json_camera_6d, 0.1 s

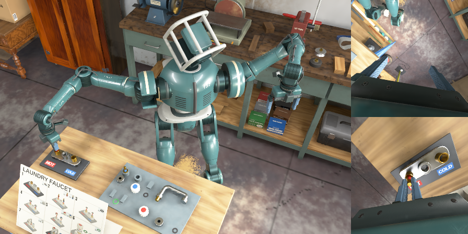R -590 146 1658, 1 69 73, 71 51 -49, 11. L 468 -39 1498, 1 69 72, 98 -13 12, 110. Base. Camera 1384, -1 -69 -72
{"right": {"position": [-0.590, 0.146, 1.658], "rotation": [0.704, -0.519, 0.485, 0.710, 0.509, -0.486], "gripper": 0.011}, "left": {"position": [0.468, -0.039, 1.498], "rotation": [-0.176, -0.710, 0.682, 0.984, -0.132, 0.116], "gripper": 0.110}, "base": [0.000, 0.000, 0.000]}

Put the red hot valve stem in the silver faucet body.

{"right": {"position": [-0.590, 0.146, 1.658], "rotation": [0.704, -0.519, 0.485, 0.710, 0.509, -0.486], "gripper": 0.022}, "left": {"position": [0.468, -0.039, 1.499], "rotation": [-0.175, -0.710, 0.682, 0.984, -0.131, 0.116], "gripper": 0.110}, "base": [0.000, 0.000, 0.000]}
